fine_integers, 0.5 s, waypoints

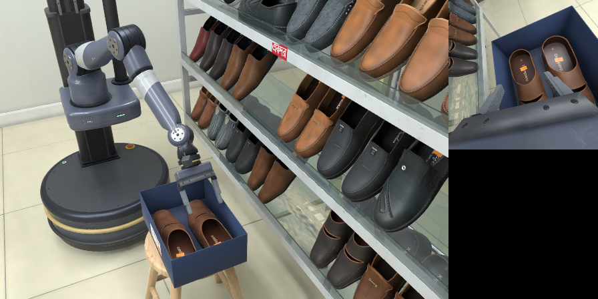R 755 201 572, 67 4 -74, -2 -100 -8, 88. Camera 1654 -138 1389, -77 35 -54, 42 91 -2
75484,20073,57176,-28739,685,-10993,8786

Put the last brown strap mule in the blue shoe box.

70295,19871,67425,-29014,709,-10250,10982
